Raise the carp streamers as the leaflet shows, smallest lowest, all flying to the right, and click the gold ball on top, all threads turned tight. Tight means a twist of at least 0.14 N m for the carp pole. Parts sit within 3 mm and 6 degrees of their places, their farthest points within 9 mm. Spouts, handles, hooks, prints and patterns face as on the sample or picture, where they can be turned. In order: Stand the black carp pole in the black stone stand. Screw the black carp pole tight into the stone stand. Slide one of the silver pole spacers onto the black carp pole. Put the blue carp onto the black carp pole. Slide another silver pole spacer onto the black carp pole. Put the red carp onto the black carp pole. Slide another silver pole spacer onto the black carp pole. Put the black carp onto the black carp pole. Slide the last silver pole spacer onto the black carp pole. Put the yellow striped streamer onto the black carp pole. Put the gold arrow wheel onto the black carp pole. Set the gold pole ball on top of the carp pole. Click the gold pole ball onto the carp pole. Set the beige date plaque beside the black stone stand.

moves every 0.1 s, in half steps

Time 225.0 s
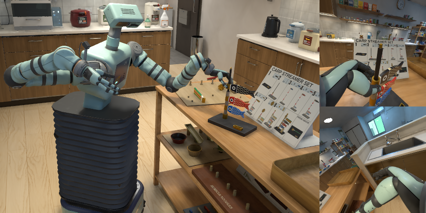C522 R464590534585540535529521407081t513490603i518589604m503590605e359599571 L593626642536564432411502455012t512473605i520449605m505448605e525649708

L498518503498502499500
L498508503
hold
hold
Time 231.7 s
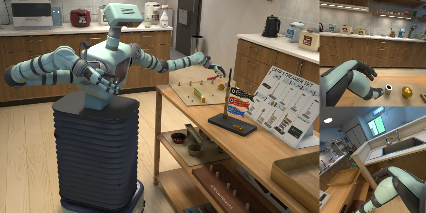C522 R464590535585540535529521406081t513490603i518589604m503590605e359599570 L614659790547566441421500438030t513482605i520439605m505439606e509640771

L497496498
hold
L498496499
L503504495
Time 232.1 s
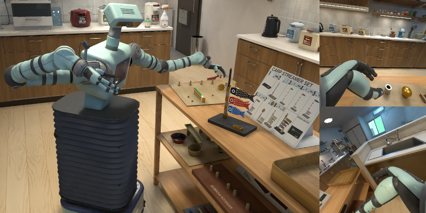C522 R464590535585540535529521406081t513490603i518589604m503590605e359599570 L615659790547566441421500438030t513482605i520439605m505439606e509640771

L508512486
L514522476
L517530469
L516528472
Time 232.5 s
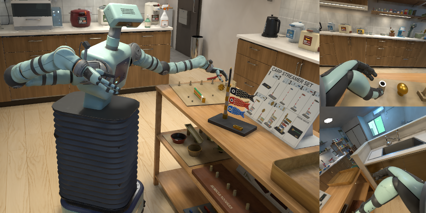C522 R464590535585540535529521406081t513490603i518589604m503590605e359599570 L618665784546566441421500438030t513482605i520439605m505439606e511642768

L512520479
L508514486
L506510490
L504504493
